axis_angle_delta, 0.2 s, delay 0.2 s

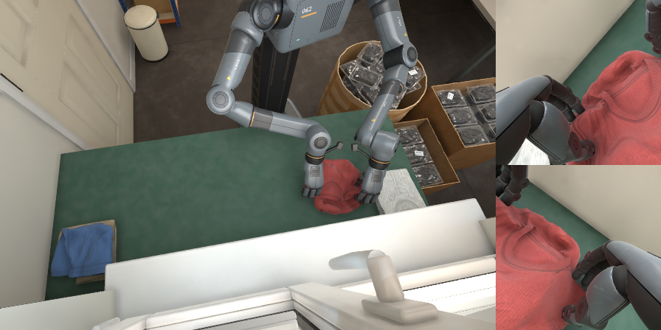R 580 -208 31, -1 -1 -100, 91 -42 -1, 40, tips 17 19 124, 26 75 125, 6 76 125, -15 75 121. L 677 -56 43, 3 -1 -100, -84 54 -3, 40, tips 17 -18 124, 26 -75 125, 6 -75 124, -15 -76 121. Base. Camera 743 -566 974, -34 17 -93, 42 91 1

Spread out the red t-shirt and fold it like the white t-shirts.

right position: 0.0 0.0 -0.6; gripper: 4.0; thumb: 0.0 0.0 0.0; index: 0.0 0.0 0.0; middle: 0.0 0.1 -0.1; ring: 0.0 0.0 0.0
left position: 0.0 0.0 -0.7; gripper: 4.0; thumb: 0.0 0.0 0.0; index: 0.0 0.0 0.0; middle: 0.0 0.0 0.0; ring: 0.0 0.0 0.0
base: 0.0 0.0 0.0
